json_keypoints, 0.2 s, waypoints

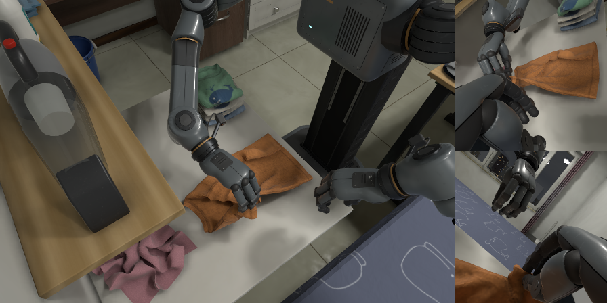R 537 185 840, -8 47 -88, -14 87 47, 0, tips 17 43 121, 24 57 124, 6 56 124, -13 53 121. L 387 310 867, -2 -1 -100, -65 76 0, 28, tips 17 -25 123, 26 -69 125, 6 -69 124, -15 -69 121. Base. Camera 768 425 1496, -33 -47 -82, -81 58 0
{"right": {"points": [547.2, 128.8, 945.3, 538.9, 176.3, 835.0, 536.0, 193.6, 844.4], "thumb": [17.3, 43.3, 120.8], "index": [24.4, 57.3, 123.9], "middle": [5.6, 55.7, 123.5], "ring": [-13.1, 53.0, 121.0]}, "left": {"points": [389.2, 310.8, 987.4, 371.9, 328.0, 867.5, 402.8, 291.6, 867.3], "thumb": [16.8, -24.6, 123.4], "index": [25.5, -69.1, 124.6], "middle": [5.6, -68.6, 124.2], "ring": [-14.6, -69.5, 121.2]}, "base": [0.0, 0.0, 0.000]}

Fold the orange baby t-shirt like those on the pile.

{"right": {"points": [548.7, 113.4, 943.1, 540.3, 167.3, 835.7, 537.9, 184.1, 846.2], "thumb": [18.7, 53.0, 116.8], "index": [23.4, 49.2, 120.9], "middle": [5.6, 53.1, 122.1], "ring": [-13.2, 53.6, 121.0]}, "left": {"points": [389.3, 310.8, 987.4, 371.9, 327.9, 867.5, 402.7, 291.7, 867.3], "thumb": [16.9, -24.4, 123.4], "index": [25.5, -69.5, 124.7], "middle": [5.6, -69.2, 124.3], "ring": [-14.7, -69.4, 121.2]}, "base": [0.1, 0.0, 0.000]}
